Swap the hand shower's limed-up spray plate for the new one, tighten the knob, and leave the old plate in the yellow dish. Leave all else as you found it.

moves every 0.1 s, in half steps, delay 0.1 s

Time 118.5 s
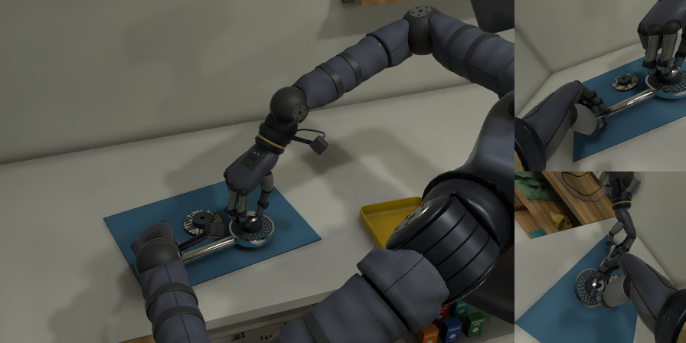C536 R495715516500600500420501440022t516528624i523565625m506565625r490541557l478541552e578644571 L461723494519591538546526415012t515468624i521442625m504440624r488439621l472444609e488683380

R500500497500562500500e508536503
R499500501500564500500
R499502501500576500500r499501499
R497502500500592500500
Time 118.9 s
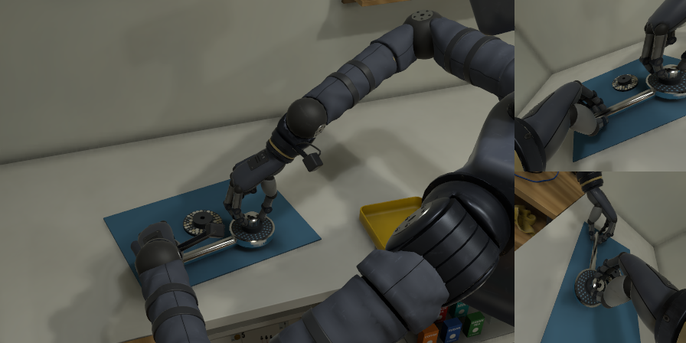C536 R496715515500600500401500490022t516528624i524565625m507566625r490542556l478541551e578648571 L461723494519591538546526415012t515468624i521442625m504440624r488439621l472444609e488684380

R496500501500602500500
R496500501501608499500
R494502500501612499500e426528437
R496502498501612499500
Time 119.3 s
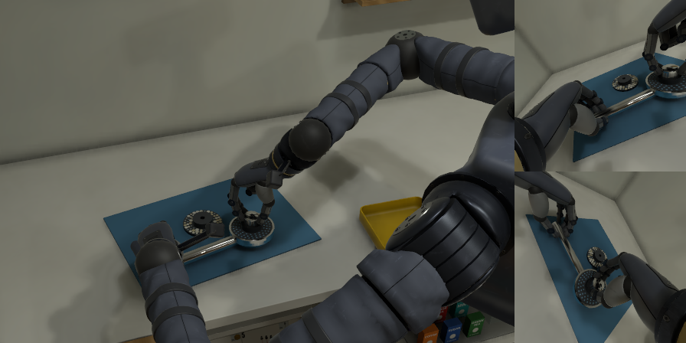C536 R495715515500600499422500562022t515528624i524564625m507565625r490543556l478541551e567656562 L460723494519591538546526415012t515468624i521441625m504440624r488439621l472444609e488684380

R497502500501612499500e431526425
R499502499500612497500e432500424
R499502499500612497500e434466425
R497502500500610497500e442468428
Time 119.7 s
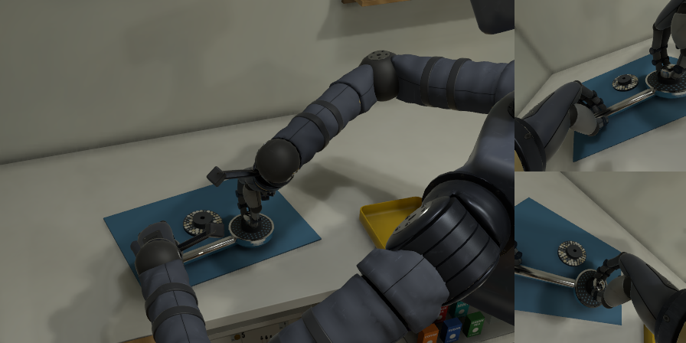C536 R495715515499600500492500600021t514528624i524564625m507566625r490543556l478541551e553655546 L460723494519591538546526415012t515468624i521441625m504440624r488439621l472444609e488683380

R499500499500582497500
R499500499500540497500
hold
hold
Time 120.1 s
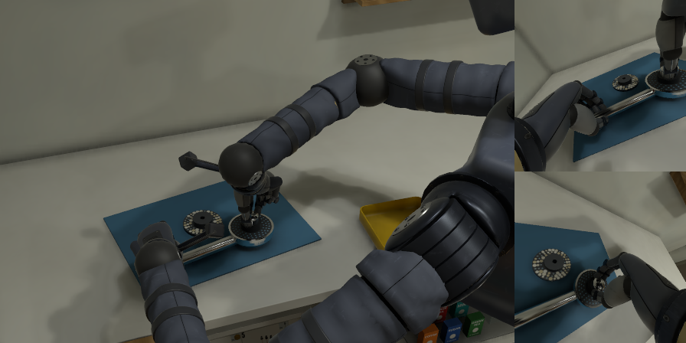C536 R495715516500600501529499596022t514529624i524565625m507566625r490543556l478541551e549655540 L460723494519591538546526415012t515468624i521441625m504440624r488439621l472444609e488684380

Rt505520494
R500500500t502510498i499496499m500495498
R499500501497496500500t499500500i500501500m500500501
R497500503497488500500t499499500i500502500m500502500
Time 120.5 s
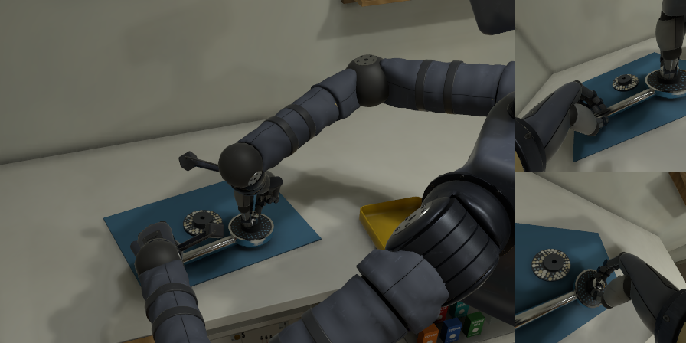C536 R495715516499600501528499596023t514527624i524565625m507566626r490543556l478541551e549655540 L460723494519591538546526415012t515468624i521441625m503440624r488439621l472444609e488684380

R499500501499476499500t500498500i500503500m500503500e508486515
R499502501499442499500t501497499i500504500m500503499e512458529
R501502501499410499500t501495500i500505500m500505500r500499502l500499502e525444550
R504500502499394499500t501496500m500503500r500499504l500499503
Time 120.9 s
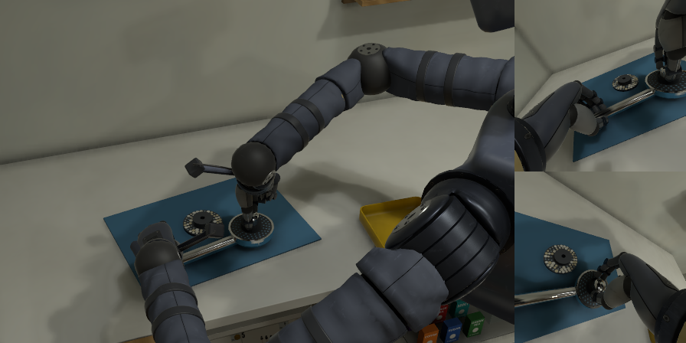C536 R494715516500600500488500599032t514524624i524570625m507571625r490542556l478541551e552647546 L460723494519591538546526415012t515468624i521441625m504440624r488439621l472444609e488683380

R503500500500392500500r501497505l501498506
R500498500500392500500r500499506l500500504
R503500500500392500500l500500502
R501500501500390500500r500501503l500500502e573476564
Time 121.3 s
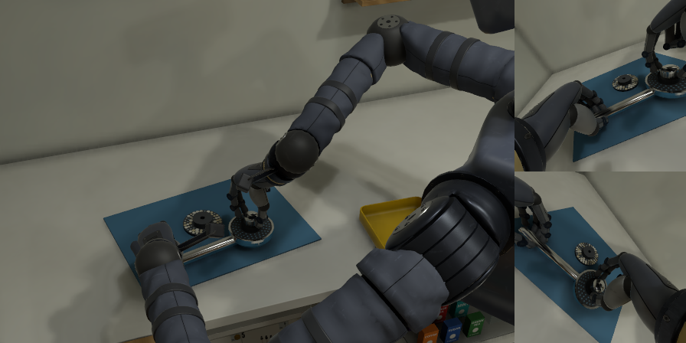C536 R495715516500600501420500560035t515521624i524572625m507572626r490540563l478540556e564642561 L460723494519591538546526415012t515468624i521441625m504440624r488439621l472444609e488683380

R501500501497392500500r500500502
R500498503497400500500r500500502e556472539
R500500503497408500500l501500501
R499500501499422501500l501500501e514462507
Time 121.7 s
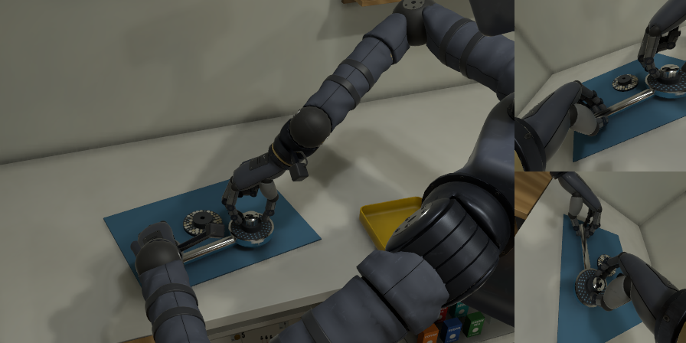C536 R495715516501600501400501497036t515521624i524572625m507572626r490540565l478540558e573638568 L460723494518591538546527415012t515468624i521441625m504440624r488439621l472444609e488684380

R496498501499438501500
R497498503499448501500l500499501
R497500503500452500500e501512501
R497498503500450500500e511556512 Lt501473489i500514495r500502500
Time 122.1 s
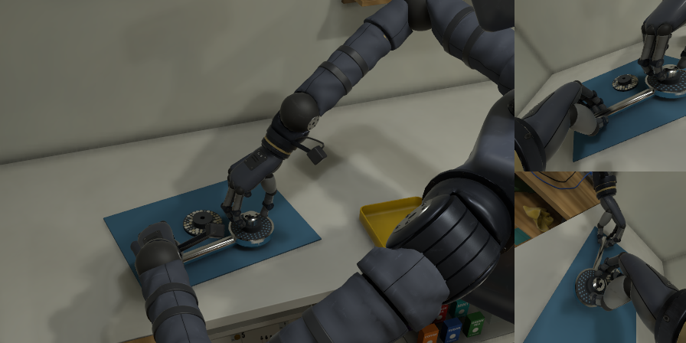C536 R495715516500600501414500449036t515521624i524572625m507572626r490540566l479539559e575631568 L461723494519591538546527415012t515468624i521441625m504440624r488439621l472444609e488683380

R500502503499442499500e515594514
R500500503500436500500e510600505
R500502500499432501500e496596490 Li499513495r500503499
R499500501500418500500e471580470
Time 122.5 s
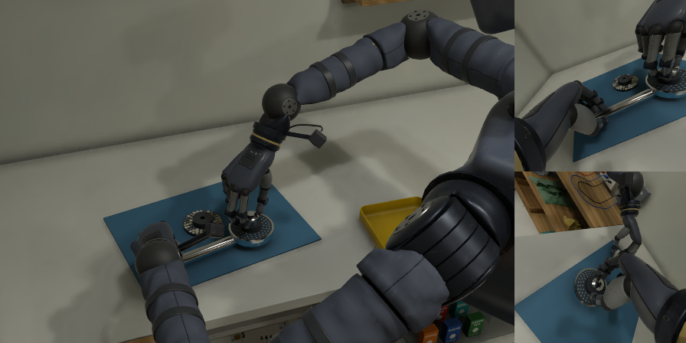C536 R495715516500600500445500417036t515521624i524572625m507572626r490540566l478539560e576651569 L460723494518591538546526415012t515468624i522442625m504440624r487440622l472444609e488684380

R500502503500402500500
R499500501500392500500
R497500500500390500500e412496425
R499500499501390499500
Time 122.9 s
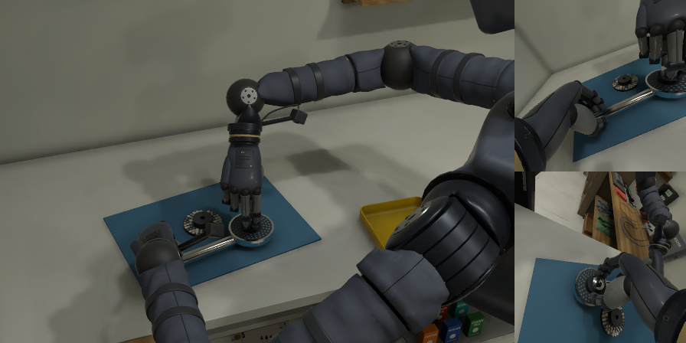C536 R495715516500600499517499401036t515521624i524572625m507572626r490540566l478539560e563658557 L460723494518591538546526415012t515468624i522442625m504440624r487440621l472444609e488684380

R497500500503394500500e418476410
R499498501503426500500
R499498501503468500500
hold
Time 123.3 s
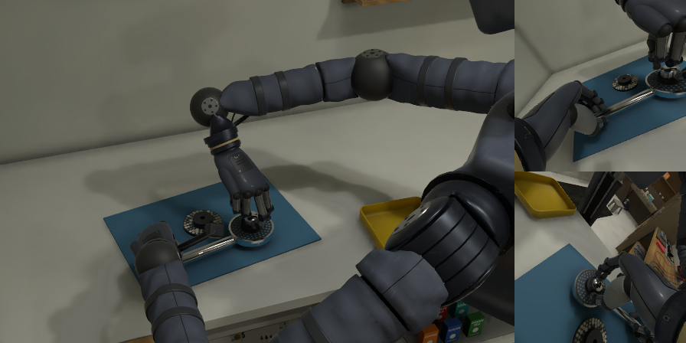C536 R495714516500600499564499423036t515521624i524572625m507572626r490540566l478539560e552655545 L460723494519590538546526415012t515468624i522442625m504440624r487440621l472444609e488683380

hold
Rt500502500i500498500m500497500
R499500499501502499500t500510500i500490500m500494500
Rt500507500i500495500
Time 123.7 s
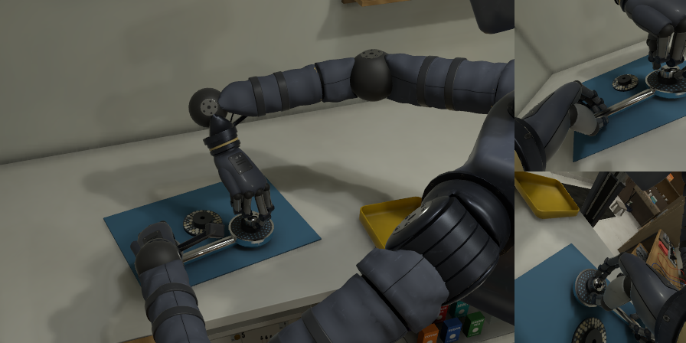C536 R495715516500600500565500424029t515524624i524569625m507569626r490540566l478539560e551655544 L460723494519591538546526415012t515468624i522442625m504440624r487440621l472444609e488683380

R500500500500504500500i500495500m500494500
R500500500t501505499i499496499m500496499
R500502500500504500500t502520494i498488497m499490496r500500498l501501498
R500502500500506500500t504533487i498483494m499485493r500500497
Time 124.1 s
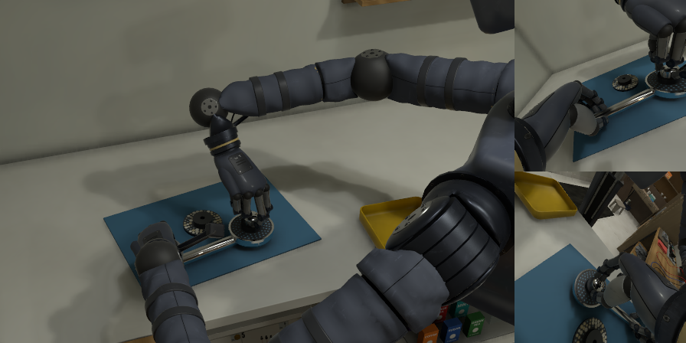C536 R495715516500600500563500422023t515528624i524565626m506566626r490540565l479539559e552655545 L460723494519591538546526415012t515468624i522442625m504440624r487440621l472444609e488683380

R500500500500516500500t503527490i498486496m499488495r500500497l501501497
R500498500500552500500t503527490i498486496m499487495r500500497
R500498500500590500500r500500497l500500498e566502578
R500500500500608500500m500487495r500500497l500500498
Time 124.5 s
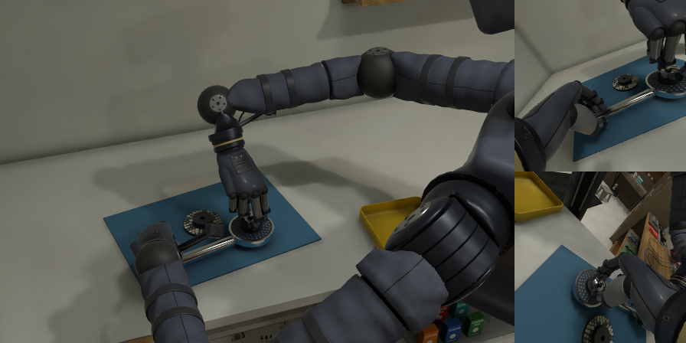C536 R495715516500600501540500408021t515529624i524565626m506565625r490540562l479540556e555656549 L460723494519591538546526415012t515468624i522442625m504440624r487440621l472444609e488683380

R500500500499612501500t504530488i497484494m500486494r500500497l500500498
R499500499499608501500t504533486i497483494m500484493l500501498e581486567
R499498499499602501500t504532487r500501497l500501498e559448552
R499498499500586500500t504534485i497483494l500501498e533426532
